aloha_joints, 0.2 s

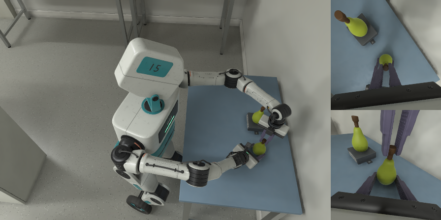R joints 96 -8 -135 68 -39 -6 -21, 584 207 23, 41 72 -56, 87 -49 -1, 66. L joints 91 28 -80 63 -94 100 114, 589 215 128, 0 0 -100, 98 -19 0, 19. Torso joints 305. Base. Camera 422 -556 1294, -27 51 -81, 90 43 -3
[1.585, 0.484, -1.390, 1.099, -1.649, 1.739, 1.986, 0.15, 1.679, -0.134, -2.365, 1.191, -0.676, -0.096, -0.370, 0.52, 0.305, 0.000, 0.000, 0.000]

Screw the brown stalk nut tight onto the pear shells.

[1.588, 0.486, -1.397, 1.100, -1.642, 1.735, 1.526, 0.00, 1.682, -0.137, -2.370, 1.192, -0.674, -0.100, -0.371, 0.44, 0.305, 0.000, 0.000, 0.000]
